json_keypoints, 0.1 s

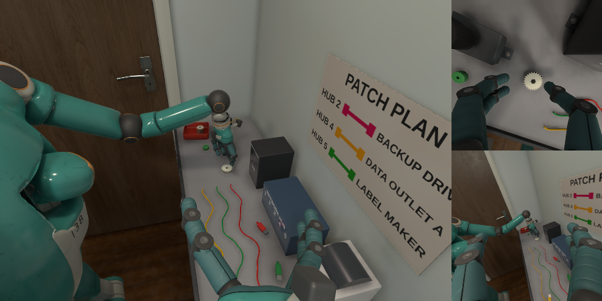R 404 -260 1166, 32 94 -7, 91 -33 -25, 126, tips 0 -75 146, 12 74 147, -12 74 147. L 572 253 816, 12 3 -99, 22 -98 0, 56, tips 0 37 146, 12 -36 147, -12 -36 147. Base. Camera 309 -419 1411, 29 73 -62, 93 -36 0
{"right": {"points": [365.6, -372.8, 1174.3, 337.6, -235.4, 1183.7, 470.8, -283.6, 1147.6], "thumb": [0.0, -74.9, 145.6], "index": [11.5, 73.6, 146.7], "middle": [-11.5, 73.6, 146.7]}, "left": {"points": [558.6, 249.8, 934.8, 581.0, 215.9, 815.6, 564.0, 290.5, 815.7], "thumb": [0.0, 37.3, 145.5], "index": [11.5, -36.2, 146.9], "middle": [-11.5, -36.3, 146.5]}, "base": [0.0, 0.0, 0.000]}

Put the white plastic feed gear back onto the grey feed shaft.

{"right": {"points": [365.6, -372.9, 1174.3, 337.6, -235.5, 1183.7, 470.8, -283.7, 1147.7]}, "left": {"points": [569.5, 240.0, 923.6, 580.9, 203.4, 803.6, 564.3, 278.4, 803.7], "thumb": [0.0, 37.0, 145.6], "index": [11.5, -36.6, 146.8], "middle": [-11.5, -36.0, 146.5]}, "base": [0.0, 0.1, 0.000]}
